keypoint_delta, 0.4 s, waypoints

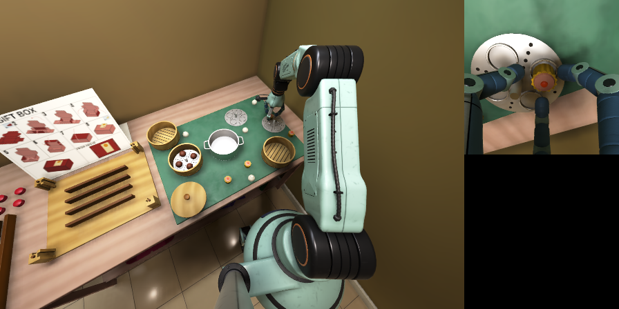R 218 653 621, 0 100 0, 46 0 89, 43, tips 0 -30 147, 25 14 147, -25 15 146. Base. Camera 705, 0 87 49, 100 0 0

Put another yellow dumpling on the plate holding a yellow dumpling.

R460458437497499493504499507t500496500i504503499m497501500 B500500500
